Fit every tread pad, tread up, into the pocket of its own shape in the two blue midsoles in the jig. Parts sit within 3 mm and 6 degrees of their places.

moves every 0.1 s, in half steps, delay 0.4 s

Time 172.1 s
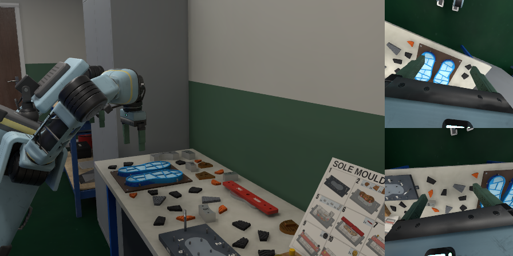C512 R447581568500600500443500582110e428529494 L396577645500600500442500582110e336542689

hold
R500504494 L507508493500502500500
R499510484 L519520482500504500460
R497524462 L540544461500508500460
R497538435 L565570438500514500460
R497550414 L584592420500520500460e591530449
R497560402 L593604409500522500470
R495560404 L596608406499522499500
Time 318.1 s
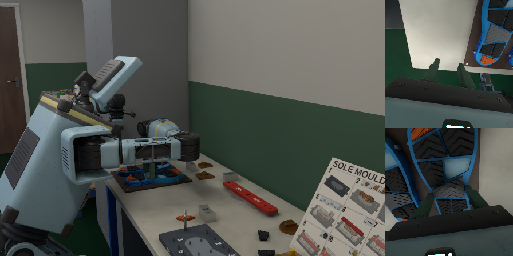C512 R450636646500600500545500411077e494586583 L405615704500600500530500405043e343573747

R548470426500506500500e515484410
R558490403499508499500e513492382
R561500392499508499500
R561500386500508500500
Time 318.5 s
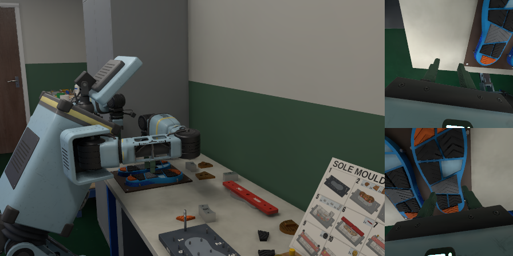C512 R453627643500600500545500411061e495582580 L405615704500600500530500405043e343573747

R559500381499510499500
R555500379499510499500
R552500379499508499500
R549500379497508500500e434500360
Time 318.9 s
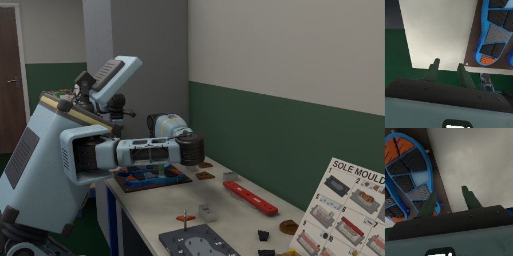C512 R465625622500600500540500408061e498581556 L405615704500600500530500405043e343573747

R546500376497510500500
R543500376499510499500
R539500374499508499500
R535502378499508499500
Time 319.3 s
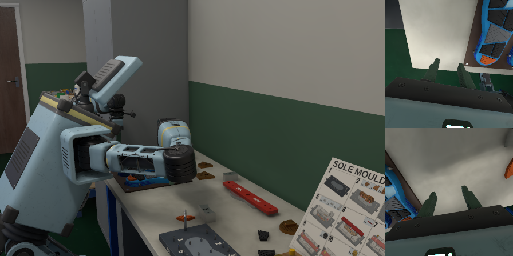C512 R478625592501600500533500406061e486583516 L405615704500600500530500405043e343573747

R528518395499508499500
R520534416497506500500
R512540448e454504471
R507538475499502499500e478504488
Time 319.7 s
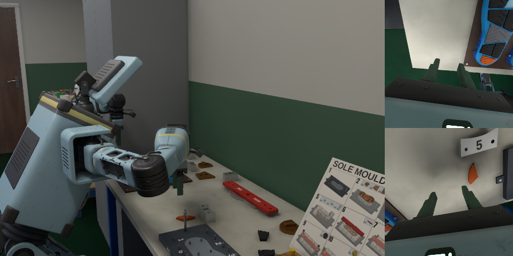C512 R486625568501600500527500404061e470583497 L405615704500600500530500405043e343573747

R503522492e492506494
Re497500500
hold
hold
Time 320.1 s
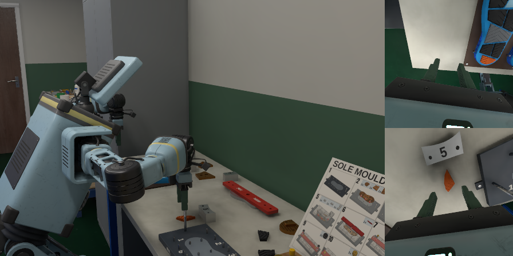C512 R490632553501600500524500403061e454583486 L405615704500600500530500405043e343573747

R500506500500500500482
R499514501
R499522501
R499528501
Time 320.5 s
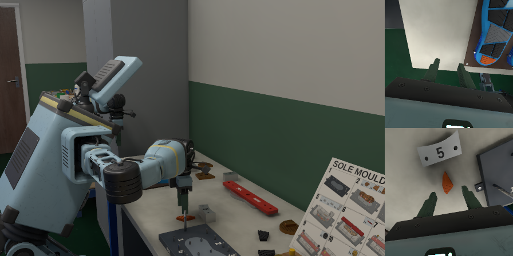C512 R490634553501600500523499403061e453584485 L405615704500600500530500405043e343573747

R500528500
R500524500
R500516500
R500510500
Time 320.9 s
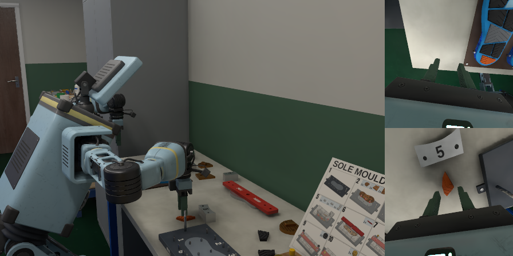C512 R490637553501600500523499403043e453584485 L405615704500600500530500405043e343573747

hold
R500502500
R500500500500500500482
hold
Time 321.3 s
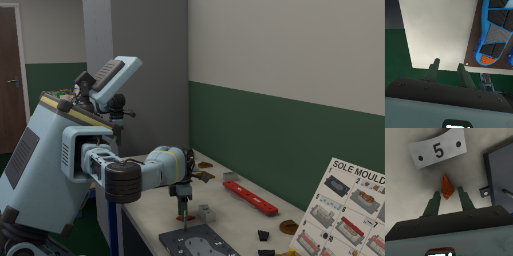C512 R490642553501600500523499403043e453584485 L405615704500600500530500405043e343573747

hold
hold
hold
R500500500500500500494
